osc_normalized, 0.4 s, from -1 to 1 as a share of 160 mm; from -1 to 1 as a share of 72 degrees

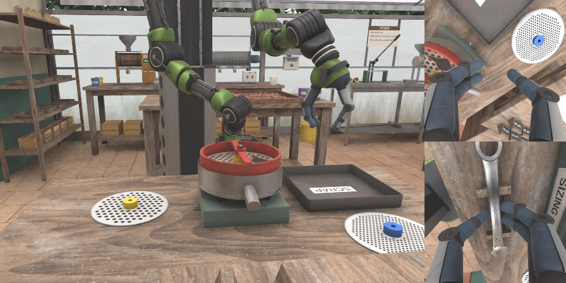R 384 -13 806, 6 -6 -100, 95 -31 8, 18, tips 0 -18 145, 12 17 146, -12 17 147. L 704 86 1036, 0 0 -100, 91 42 0, 38, tips 0 28 146, 12 -27 147, -12 -27 147. Base. Camera 1297 -471 1189, -89 38 -26, 39 92 0

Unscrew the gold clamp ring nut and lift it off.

[0.000, -0.001, 0.278, 0.073, -0.107, 0.035, 0.22, 0.000, -0.090, -0.001, 0.000, 0.090, 0.001, 0.000, 0.090, 0.001, 0.000, 0.000, 0.000, 0.000, 0.000, 0.000, 0.80, 0.000, -0.097, -0.037, 0.000, 0.069, -0.021, 0.000, 0.069, -0.021, 0.000, 0.000, 0.000]
